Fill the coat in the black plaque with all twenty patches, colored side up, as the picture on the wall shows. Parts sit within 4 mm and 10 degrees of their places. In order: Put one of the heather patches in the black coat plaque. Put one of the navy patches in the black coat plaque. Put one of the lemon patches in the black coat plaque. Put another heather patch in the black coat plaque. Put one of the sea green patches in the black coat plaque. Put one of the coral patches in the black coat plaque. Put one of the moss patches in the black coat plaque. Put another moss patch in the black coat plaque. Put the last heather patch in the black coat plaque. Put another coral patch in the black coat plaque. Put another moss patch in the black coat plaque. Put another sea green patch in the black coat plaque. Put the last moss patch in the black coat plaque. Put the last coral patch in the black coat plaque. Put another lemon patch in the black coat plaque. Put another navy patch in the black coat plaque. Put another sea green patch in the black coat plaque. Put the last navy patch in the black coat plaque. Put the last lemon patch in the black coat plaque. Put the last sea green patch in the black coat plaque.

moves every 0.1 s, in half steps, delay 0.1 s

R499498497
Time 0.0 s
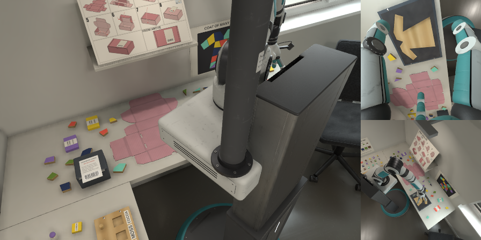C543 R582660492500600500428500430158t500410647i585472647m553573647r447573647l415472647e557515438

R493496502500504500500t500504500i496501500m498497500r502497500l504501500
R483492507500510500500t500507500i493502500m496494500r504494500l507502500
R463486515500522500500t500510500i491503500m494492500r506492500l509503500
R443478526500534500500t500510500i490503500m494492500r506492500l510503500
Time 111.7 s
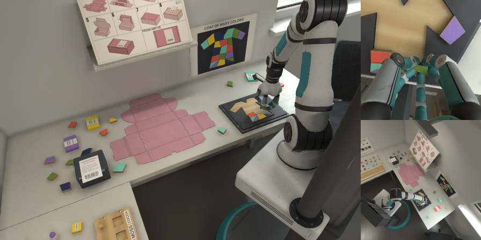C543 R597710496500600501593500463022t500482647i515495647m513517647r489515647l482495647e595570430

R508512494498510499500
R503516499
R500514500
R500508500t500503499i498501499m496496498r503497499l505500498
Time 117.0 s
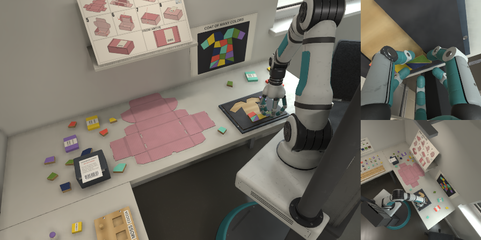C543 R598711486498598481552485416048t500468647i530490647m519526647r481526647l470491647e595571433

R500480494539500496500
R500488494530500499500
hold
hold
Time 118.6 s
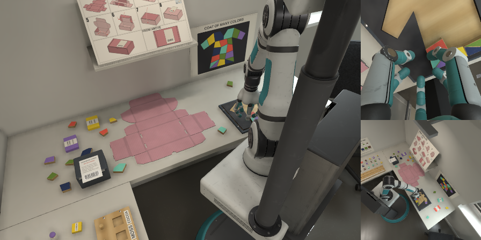C543 R561708480500600500552500414048t500468647i530490647m519526647r481526647l470491647e557567415

B538556501
B537555501
B536553500
B534550500
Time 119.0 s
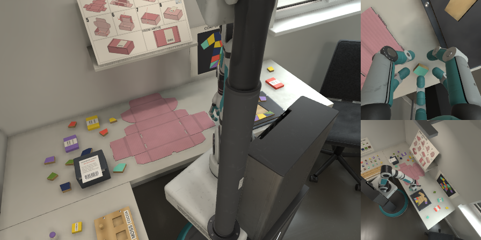C543 R532708474500600500552500414048t500468647i530490647m519526647r481526647l470491647e529567410

B530545500
B526538500
B521531500
B516523501
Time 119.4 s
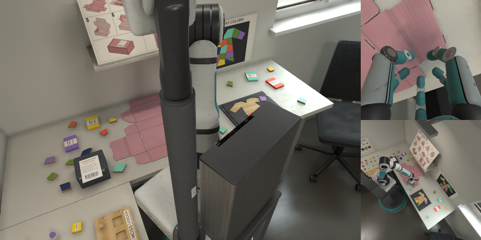C543 R511708470500600500552500414048t500468647i530490647m519526647r481526647l470491647e508567406

B510515501
B504507500
hold
hold
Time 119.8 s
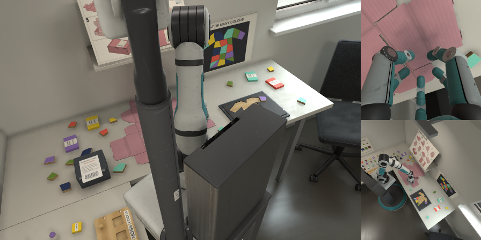C543 R507708469500600500552500414048t500468647i530490647m519526647r481526647l470491647e503567405

hold
hold
hold
R487500502500498500500t500504500i497501500m498497500r502497500l503501500
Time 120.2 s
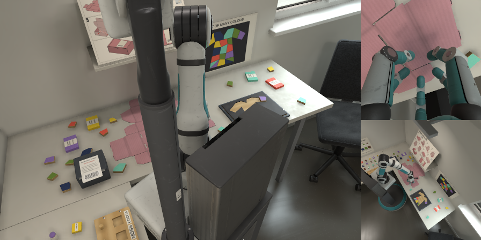C543 R507708470500600500552500414048t500468647i530490647m519526647r481526647l470491647e504567405

R470500507500494500500t500504499i495502498m497496498r504495498l506502498
R442498508500488500500t500501500i499501500m499498500r502498500l503500500
R418498506500482500500t500501499i498501499m498498499r502498499l503501499
R391500498500476500500t500501500i500500501m500500501r500501500l499500500
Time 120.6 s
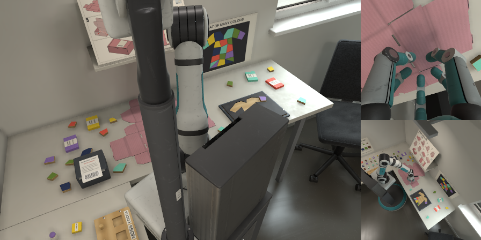C543 R495708471500600500559500419041t500471646i528491646m517523646r484523647l474491647e500567406

R374500486500474500500t500501500
R369498475499472502500
R369498469499472502500
R368498465501472503500
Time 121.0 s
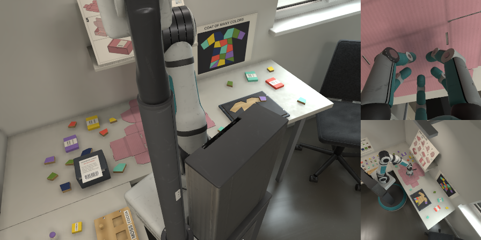C543 R467708467501600500574499433041t500472646i527491647m517523647r484523646l473492646e490568406

R370498461501472503500
R372498455499472502500
R372496453499472502500
R373486451499472502500
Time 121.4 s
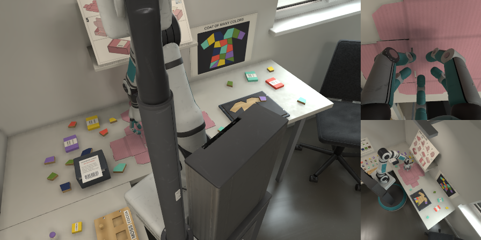C543 R439708458501600501586499450041t500472646i527491647m517523647r484523646l473492646e480569404

R375474450499472504500
R376460448499472504500
R377452444499470502500
R378448443499470502500
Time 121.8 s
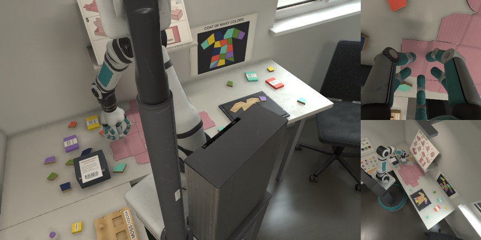C543 R412701446501600501595499469041t500472646i527491647m517523647r484523646l473492646e472570399

R379450441497472501500
R381466439497472501500
R382488437499472502500
R385498434499472502500
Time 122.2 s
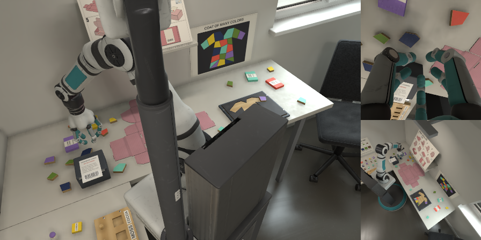C543 R385694433501600501600499490041t500472646i527491647m517523647r484523646l473492646e461574396

R389498429499472502500
R392498426499472502500
R397502424499474502500
R413520427499476502500
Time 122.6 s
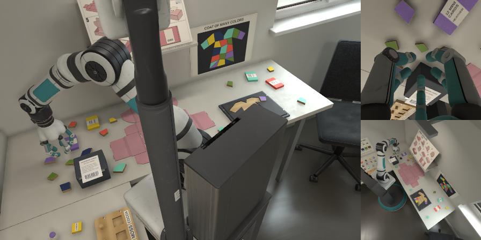C543 R361695417501600501599499511041t500472646i527491647m517523647r484523646l473492646e447583392

R435538434499480502500
R461548451499486502500
R481548468499492502500
R496550486
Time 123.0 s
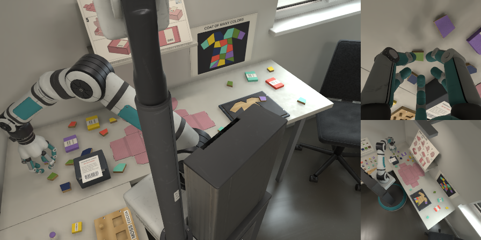C543 R351704406501600501598499522041t500472646i527491647m517523647r484523646l473492646e438591388

R501550496
R504532501
R502510501499500502500
hold
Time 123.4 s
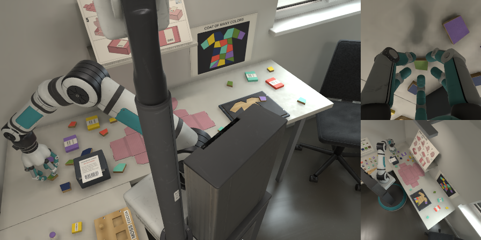C543 R351712405500600500597500522041t500472646i527491647m517523647r484523646l473492646e435594389

hold
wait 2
R506498502
hold
hold
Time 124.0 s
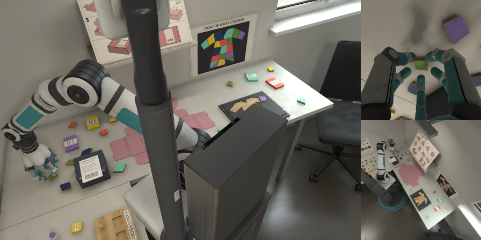C543 R351712405500600500597500522041t500472646i527491647m517523647r484523646l473492646e435593389

R503496499
hold
hold
R509510499
R512520496500498500500
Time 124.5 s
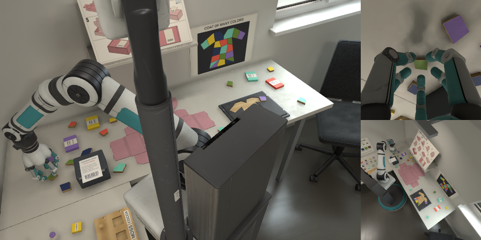C543 R352712405500600500597500522041t500472646i527491647m517523647r484523646l473492646e435593389

R512522496
R508518496
R504514499
R502510501
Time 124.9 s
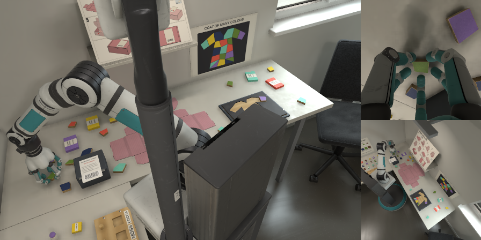C543 R353717404500600500597500523041t500472646i527491647m517523647r484523646l473492646e434595389

R502504501
hold
Rt500501500i498500499m498498499r500499500l501500500
Rt500504500i495501499m496495499r502496500l504501500
Rt500504500i495501500
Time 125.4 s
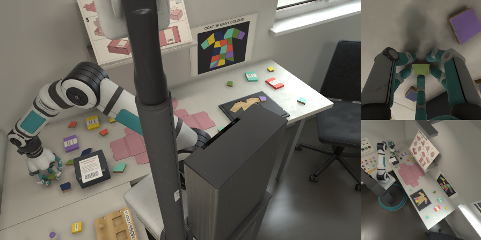C543 R353718404500600500597500523038t500473646i526491646m516522647r484522646l474492646e434595389

Rt500504500m497496500r503496500l504501500
Rt500504500i496501500m497496500r503496500l504501500
Rt500504500i495502500r503496500l504501500
Rt500500501m500500499r503496500l500499500
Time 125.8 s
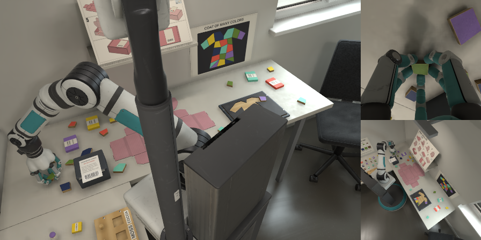C543 R353718404500600500597500523029t500477647i521493647m513518647r487518647l477493647e434595389

Rt500501499i499501499m499498499r501498499l502500499
Rt500504498i496502497m496495497r503496497l506502497
Rm496495498
Rl505502498
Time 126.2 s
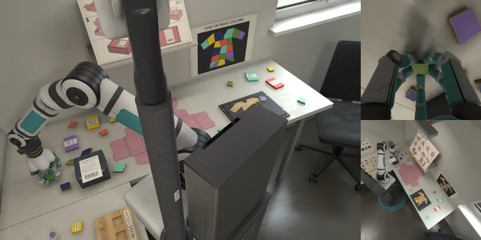C543 R353718404500600500597500523028t500478646i520493646m513517646r487518647l478493646e434595389

R503486499
R503474499t500503499
R502462501
R504458501
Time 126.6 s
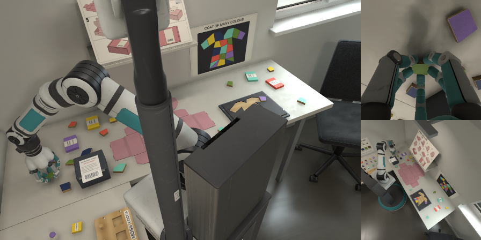C543 R353713404500600500597500523028t500478647i520493646m513517646r487518647l478493647e436593388

R504470501
hold
R502498501
hold
R503492499
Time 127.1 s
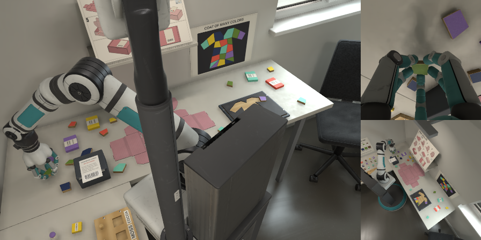C543 R353710405500600500597500523028t500478647i520493646m513517646r487518647l478493647e437591388

R503472499
R503452499
R502440501
R504442501
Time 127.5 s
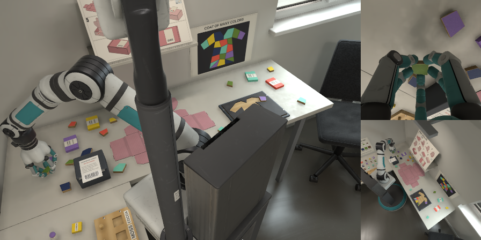C543 R353703404500600500597500523028t500478647i520493646m513517646r487518647l478493647e440588387

R511452510
R522464522500502500500
R540480545500506500500
R561492564498510499500
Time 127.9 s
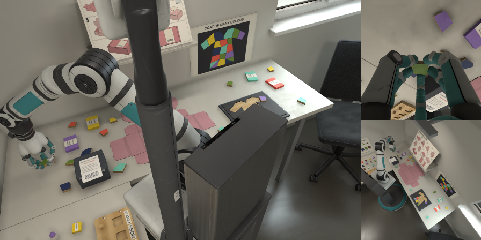C543 R356694408500600500598500522028t500478647i520493646m513517646r487518647l478493647e445583389

R580498582498512499500
R594498590500512500500
R606500592502512501500
R612506588500514500500
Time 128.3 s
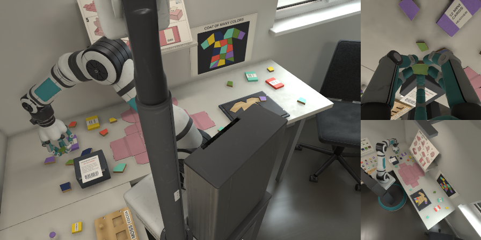C543 R373694426500600499599500513028t500478647i520493646m513517646r487518647l478493647e456577395

R616522581501514498500
R620534576501514498500
R625530569502514501500i497501499m496497498r504496497l505502498
R629522562502514501500
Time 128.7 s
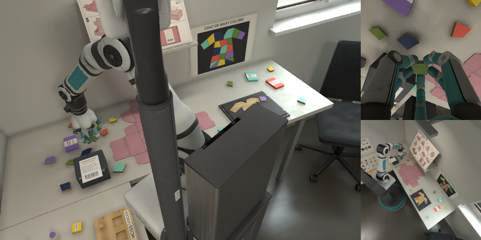C543 R398700443500600499600500503028t500478647i520493646m513517646r487518647l478493647e467573400

R633528555501512498500
R635540549501512498500
R637540545501514498500
R638528542501514498500
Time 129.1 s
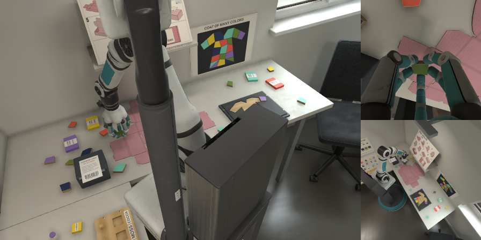C543 R427707455500600499600500493028t500478647i520493646m513517646r487518646l478493646e477570404

R639514540503514499500
R639504538503514499500
R640498536501514498500
R640498536501514498500
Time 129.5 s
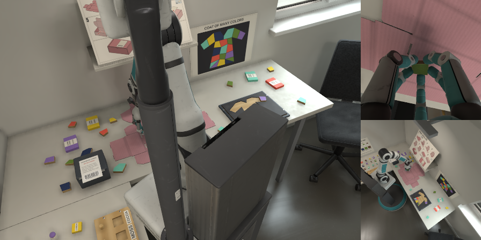C543 R457710463499600500598501482028t500478647i520493646m513517646r487518646l478493646e488568406

R641498538501514498500
R641498538501514498500i498502499r503496498
R640500536501514498500
R640500536501512498500
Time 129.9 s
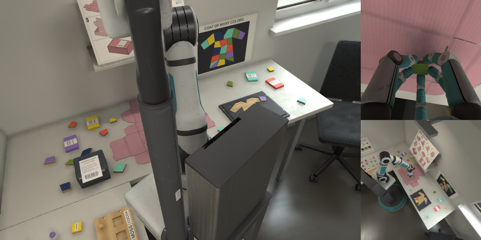C543 R487710471499600500596501472028t500478647i520493646m513517646r487518646l478493646e498568409

R639498538501512498500
R640498536501514498500
R640498536501514498500
R640498536501514498500
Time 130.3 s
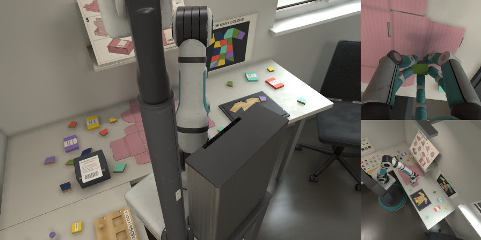C543 R517710479499600500593501462028t500478647i520493646m513517646r487518646l478493646e509571414

R638498535499514497500
R638498535499514497500
R637498537501514498500
R637498537501514498500
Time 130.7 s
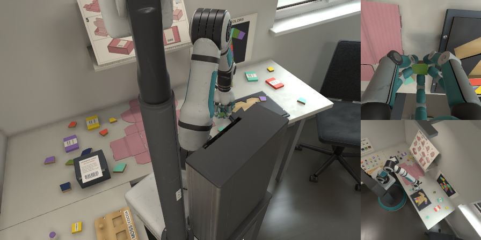C543 R546710486499600499588501453028t500478647i520493646m513517646r487518646l478493646e522576420

R635498537501512496500
R632500535501512496500
R614500530501512498500
R593498525501510498500
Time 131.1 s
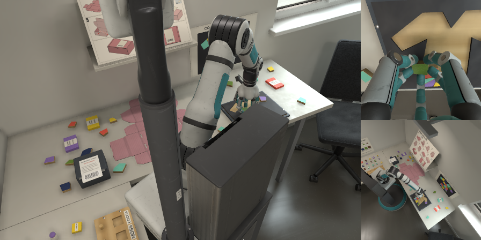C543 R575710494499600500583500444028t500478647i521493646m513517647r487518646l478493646e535586427

R564500517501506498500
R537506508501504498500
R514514503
R502520501
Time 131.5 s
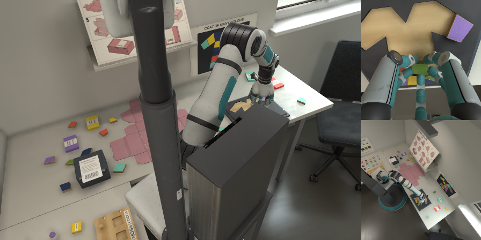C543 R588711497500600500581500441028t500478647i521493646m513517647r487518646l478493646e540591429

R498516499
R498510499t500502499m497498499r502497499l504502499
Rt500501500i499501500m499499500r501499500l501501500
Rt500499500i501500500m501500500r500501500l499500500
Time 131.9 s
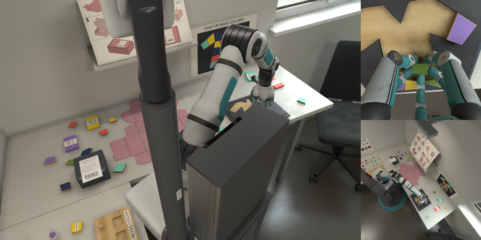C543 R588715497500600500581500441028t500478647i520493646m513518647r487518647l477493647e540592430

hold
Rt500499500i501500500m501501500r500501500
Rt500499500i502499500r499501500l499499500
Rt500497500i503499500m501503500r498502500l497499500
Rt500496500i504499500m502503500r498503500
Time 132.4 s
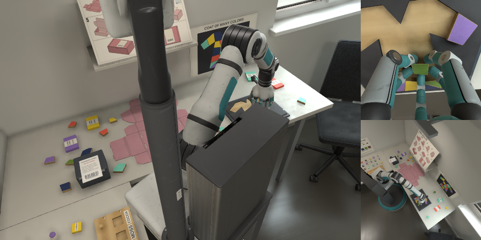C543 R588715497500600500581500441032t500476647i523492647m514519647r486520647l476492647e540592430

Rr498502500l497499500
hold
Rm501501500l497499500
R499500497
Rr500501500
Rl497499501
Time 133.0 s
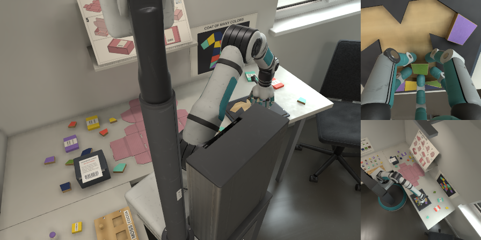C543 R588715497500600500581500441038t500473647i526491647m516522647r484521646l474492646e540592430

hold
Rr499501500
R498494499l496498502
R498490499
R498486499l496498501
R499486497500498500500l499500500
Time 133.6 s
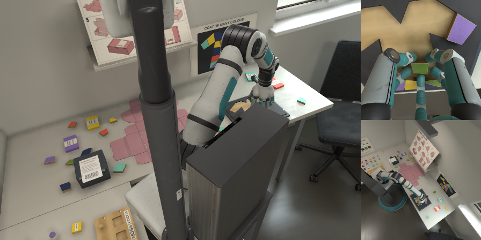C543 R588714497500600500581500441039t500473647i526491647m516522647r484522646l471491647e540591430

R501486498496490505500l502501499
R501486498491480508500l503501499
R501488498488472511500
R499490497482462515500
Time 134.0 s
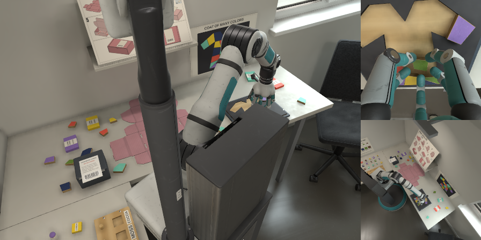C543 R588711497496600495586501449039t500473647i526491647m516522647r484522646l472491647e541593431

R499490497479456518500
R499498497480458516500
R499506497485466514500
R499510497491482508500
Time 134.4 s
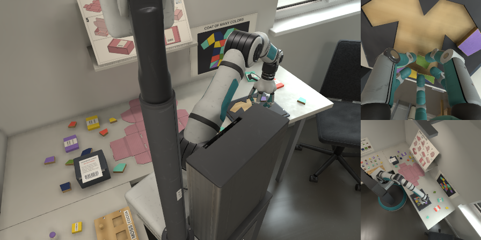C543 R588710496488597479597507477039t500473647i526491647m516522647r484522646l473491646e544601436

R499510497
R499506496500500500500
R496504492
R495500490
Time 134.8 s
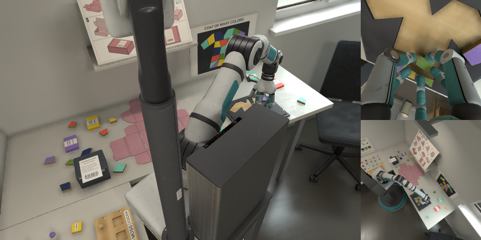C543 R588712495487596476598509482039t500473647i526491647m516522647r484522646l473491646e545603437

R493498489
R494498487
R496498488
R496498488
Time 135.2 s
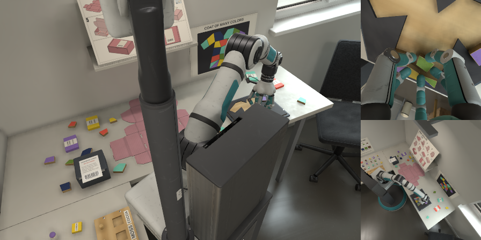C543 R586712493487596476598508482039t500473647i526491647m516522647r484522646l473491646e544601436

R494498487
R493498489
R493498489
R496498488
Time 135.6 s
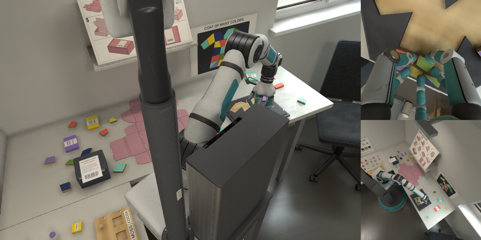C543 R585712491487596476598509482039t500473647i526491647m516522647r484522646l473491646e543599435

R497498491
R496498492
hold
hold
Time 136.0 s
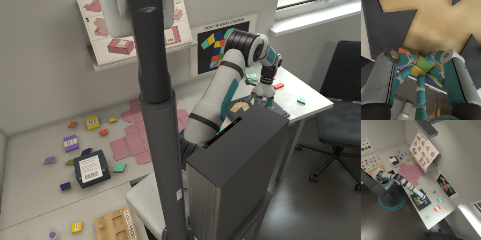C543 R585712489487596476598509482039t500473647i526491647m516522647r484522646l473491646e543598434

R501498503
R503498505
hold
hold
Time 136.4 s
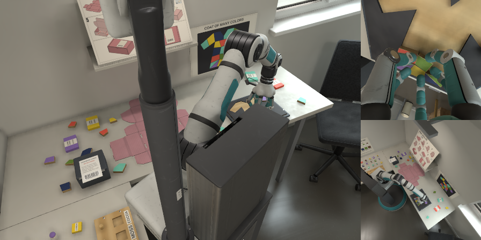C543 R585712490487596476598509482039t500473647i526491647m516522647r484522646l473491646e543598434

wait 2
R498500499
R496500499
hold
R497498497
